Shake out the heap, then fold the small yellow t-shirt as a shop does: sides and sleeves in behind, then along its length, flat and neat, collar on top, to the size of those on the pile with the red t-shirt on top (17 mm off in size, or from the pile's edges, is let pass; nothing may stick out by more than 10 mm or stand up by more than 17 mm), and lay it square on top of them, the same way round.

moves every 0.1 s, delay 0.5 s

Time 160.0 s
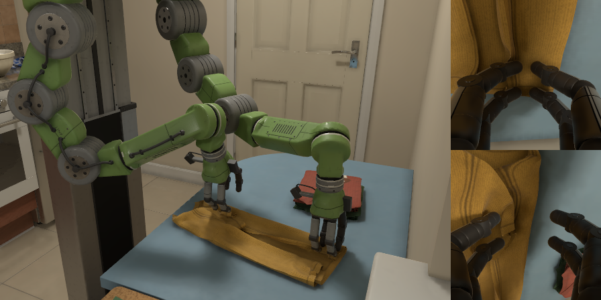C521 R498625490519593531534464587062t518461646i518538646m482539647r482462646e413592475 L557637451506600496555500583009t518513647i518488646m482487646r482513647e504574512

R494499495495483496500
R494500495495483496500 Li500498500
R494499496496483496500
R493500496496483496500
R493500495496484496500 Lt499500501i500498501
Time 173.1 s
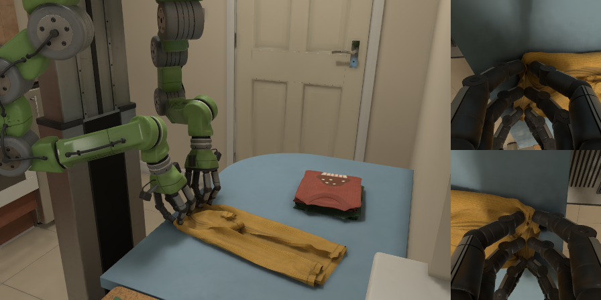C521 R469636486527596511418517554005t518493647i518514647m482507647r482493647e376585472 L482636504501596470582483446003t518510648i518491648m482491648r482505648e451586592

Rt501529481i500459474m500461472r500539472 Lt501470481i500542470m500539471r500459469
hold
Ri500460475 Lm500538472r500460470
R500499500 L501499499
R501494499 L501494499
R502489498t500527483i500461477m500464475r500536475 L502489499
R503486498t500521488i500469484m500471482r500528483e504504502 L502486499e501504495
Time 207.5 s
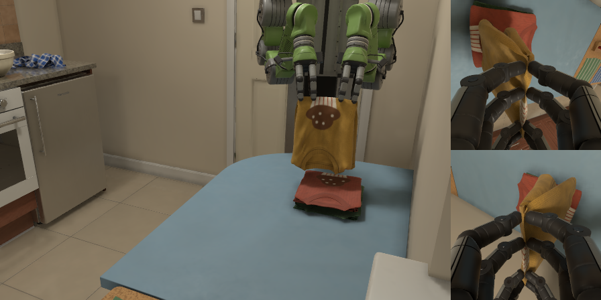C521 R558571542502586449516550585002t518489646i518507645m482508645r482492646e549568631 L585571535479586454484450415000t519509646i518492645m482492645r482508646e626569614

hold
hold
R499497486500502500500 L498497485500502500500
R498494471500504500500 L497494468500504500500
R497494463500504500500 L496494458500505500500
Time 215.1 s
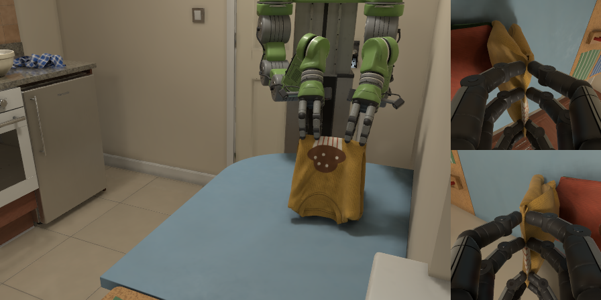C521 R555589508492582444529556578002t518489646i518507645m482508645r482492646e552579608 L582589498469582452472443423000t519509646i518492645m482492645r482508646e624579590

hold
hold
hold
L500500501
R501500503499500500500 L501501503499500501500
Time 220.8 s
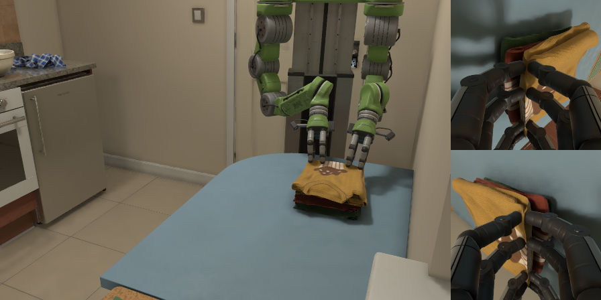C521 R570624548488574434526567570002t518489646i518507645m482508645r482492646e548606655 L598624538465573442475433430000t519509646i518492645m482492645r482508646e642608643

hold
hold
hold
hold
hold
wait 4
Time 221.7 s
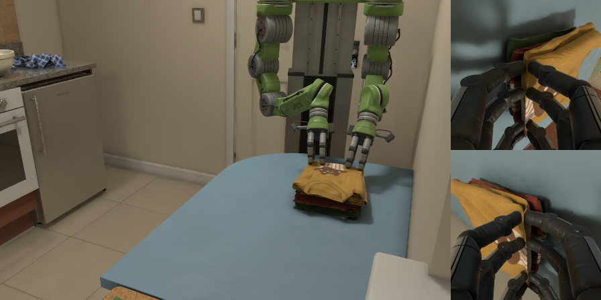C521 R571625549488574434526567570002t518489646i518507645m482508645r482492646e548606656 L598626539465573442475433430000t519509646i518493645m482492645r482508646e643608643

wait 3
Rt500509496i500489495m500487494r500514494 L500500501t500492496i500512495m500513494r500487494
R500500501t500502498i500498498m500496497r500505497 Lt500499498i500503498m500504497r500496497
Rt500493500i500510501m500509500r500492500 L500500501t500509500i500491501m500492500r500509500
Rt500488501i500516502m500515501r500486501 Lt500514501i500485502m500485501r500515501
Rt500488501i500517502m500516502r500484501 Lt500514502i500483502m500484502r500516502
Ri500510501m500510501r500490501 Lt500507501i500490501m500490501r500510501
Rt500498500
Ri500500501m500501500 Lr500501500
Ri500499500
hold
hold
L500499502
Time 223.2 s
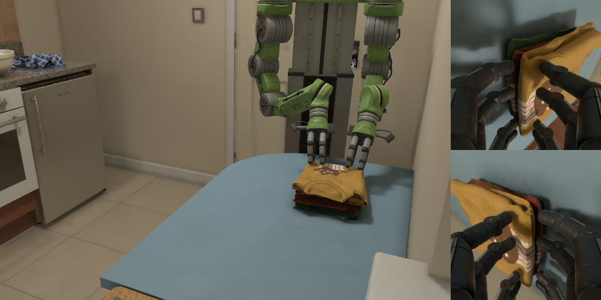C521 R571625549488574434526567570032t518476647i518524646m482523646r482477646e548606656 L598626539465574442475433430030t519523647i518477647m482477646r482523647e643608643

hold
R500499502
R501498502t500498500i500502500m500502500r500498500 L501498502t500502500i500498500m500498500r500502500
R501496504 L501496503
R502495506501500500500 L502495505501500499500
R502495507 L502495506
R502492505502500499500 L501493505502500499500
R501488503503500498500 L500487503504500499500
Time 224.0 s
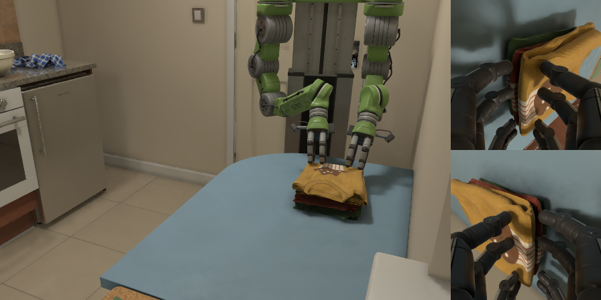C521 R571625549488574434526567570030t518477647i518523646m482523646r482477646e548606656 L598626539465574442475433430030t519523647i518477647m482477646r482523647e643608644

R501483502505500498500 L500483501505500498500
R500482501506500498500 L500482501505500498500
R498482497506500498500t500505500i500496500m500496500r500504500 L499482497506500498500t500496500i500504500m500504500r500495500
R492484488506500497500i500495500r500505500 L497483486507500497500t500495500i500505500
R487484480507500497500t500505500m500496500 L496484477507501497500t500495500i500505500m500504500r500495500
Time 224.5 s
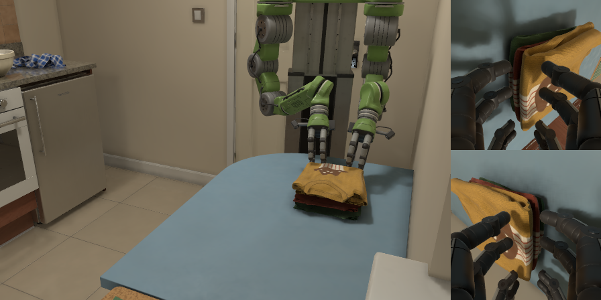C521 R572622551489576436527565571034t518475647i518525646m482525646r482475646e548605655 L599623542466575444474435429034t519525647i518475647m482475646r482525647e642607642

R484485476508500497500t500504500i500496500m500496500r500504500 L495485473507500497500t500496500i500505500m500504500r500496500
R485485476507500497500t500503499i500497499m500497499r500503499 L495485472507500497500t500499499i500503499m500502499r500497499
R485485478507500497500t500501500i500499500m500499500r500501500 L494484473507500497500t500495498i500508497m500508498r500492497
R485486478507500498500t500501500i500498500m500498500r500502500 L494486474507500497500t500499500i500501500m500502500r500499500
R486491476507500498500t500505499i500493498m500493498r500508498 L493492474507500497500t500497499i500504499m500504499r500496499
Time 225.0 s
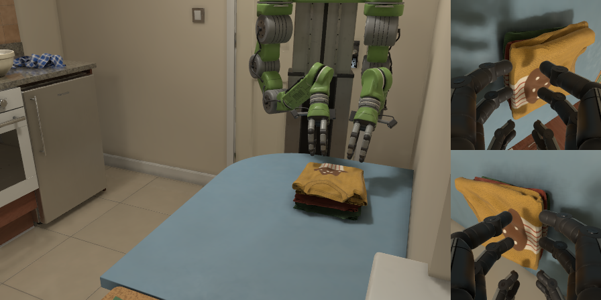C521 R571615550492582443529557577028t518478647i518522646m482523646r482477646e551601648 L598615539469582451472443423029t519522647i518477647m482477646r482522647e639603632

R486497474506500497500t501500500i500500501m500499500r500501500 L492496472507500497500t500494499i500508498m500508498r500492498
R486499474506500497500i500501501m500500501 L492498471506500498500t500501501i500498501m500499501r500502501
R488499478505500498500 L493499476505500498500
R493499489t500499501r500498501 L496499488
hold
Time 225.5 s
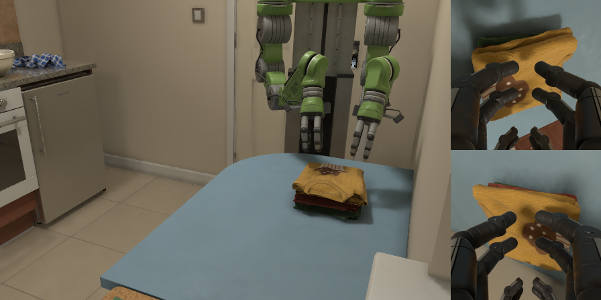C521 R562607536496590456531543585020t518482646i518518646m482519646r482482646e552590626 L596607523474590464468457415017t519517646i518484645m482483645r482516645e631590607

hold
R501498502
R499500500t500496500i500504500m500504500r500496500 L500500501499502500500t500505500i500495500m500495500r500505500
R497501499502500499500t500495500i500505500m500505500r500495500 L499501498499509499500t500510500i500490500m500489500r500510500
R494501499i500505500 L498501498498515498500t500515500i500485500m500485500r500515500
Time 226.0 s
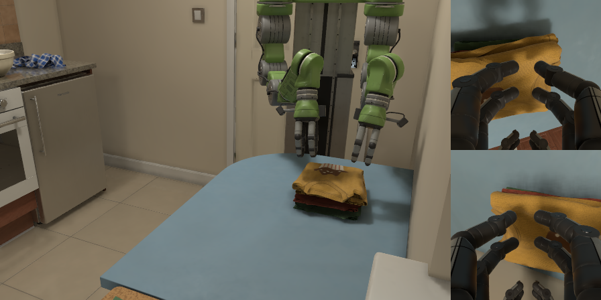C521 R557607525500594465533534588020t519482646i518517647m482518647r482483646e550584616 L593607512477593473467466412018t519517646i518483646m482483646r482517646e628583595

R494501499502500499500 L498500498497517498500t500517500i500482500m500482500r500518500
R494501500502500499500 L498499499497517498500t500518500i500481500m500481500r500519500
R494500500502500499500 L498499499497517498500t500518500i500481500m500481500r500519500
R494500500502500499500 L498499499498517498500t500518500i500481500m500481500r500519500
R494501499503500499500e498499496 L498500499498517498500t500518500i500481500m500481500r500519500e501491495
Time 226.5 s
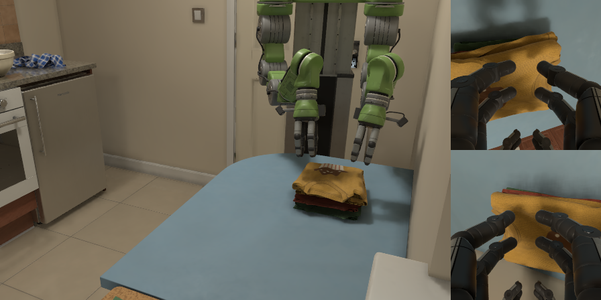C521 R556607525500594466533532589027t519478647i518521647m482521647r482479647e550584615 L592607512475593474459465415032t519524647i518477646m482476646r482523647e628582595

R494501499503500499500 L498500499497517498500t500515500i500485500m500485500r500515500
R494501499 L497500499497517498500
R493500499502500499500 L497500499498517498500
R493500500503500499500 L498499499498517498500t500501500
R494501500 L498499498497517498500t500499500
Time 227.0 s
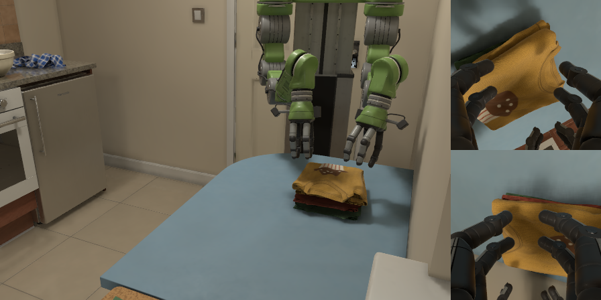C521 R553608524502595469533529590030t519477647i518523647m482523647r482477647e548582613 L591608511472593477436464432081t519549647i518452647m482452647r482548647e628581593

R495501499502500499500 L498500499497517498500
R494501499502500499500 L498499499497517498500
R494501500502500499500 L498499499498517498500
R494500500502500499500 L497499498498517498500
R494500499503500499500 L497500499498517498500
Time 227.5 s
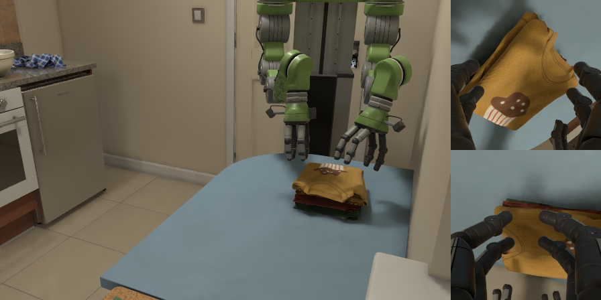C521 R550609523503596474534524591030t519477647i518523647m482523647r482477647e547580610 L590608510469594483417465457110t519564647i518437647m482437647r482563647e628577590

R494501499 L497500499497517498500
R494501499502500499500 L498500499497517498500
R494501500502500499500 L498500499497517498500
R494500500502500499500 L498499499498517498500
R494501500503500500500 L497499499498517498500
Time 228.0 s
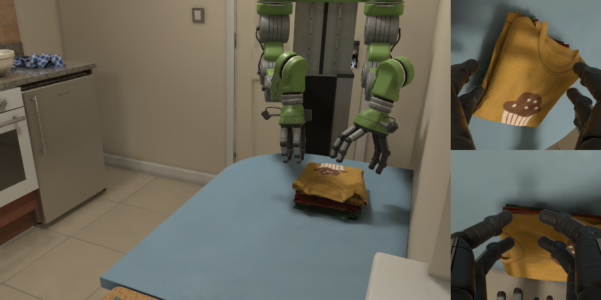C521 R547610523505597478534519592030t519477647i518523647m482523647r482477647e545578607 L588608508468594490406467490109t519563647i518437647m482437647r482563647e627572586

R494501499503500500500 L497499499497517498500
R494501499502500499500 L498501498497514498500
R496504499 L499503497499508499500
R498506498 L499504495
R499506497 L499506494
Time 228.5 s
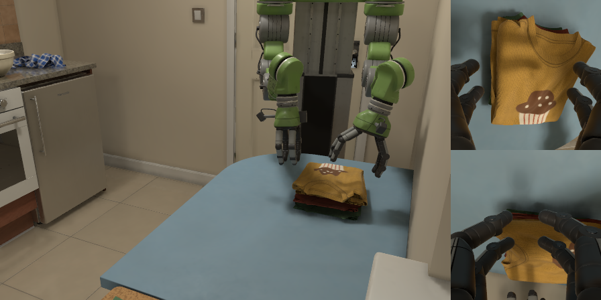C521 R544611522507598482534514593030t519477647i518523647m482523647r482477647e543576605 L587608507469595496407471521109t519563647i518437647m482437647r482563647e626567582

R498506497 L499506494
R498507497 L499505495
R498507497 L499505495
R498506497 L499506495
R498507498 L499507496
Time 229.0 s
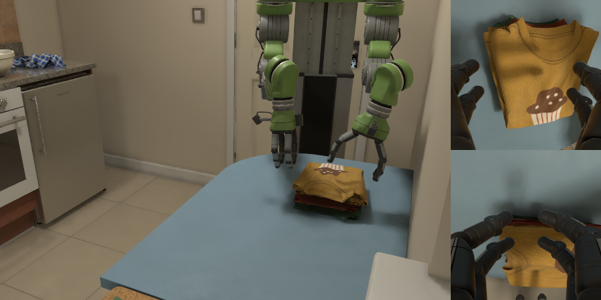C521 R541613520507599485534512593030t519477647i518523647m482523647r482477647e542576603 L586610505471596499411474537109t519563647i518437647m482437647r482563647e625565579

R500509499 L499510497
R501511499 L500514500
R501512500 L500515501
R500512500 L500515501
R500512500 L499515501
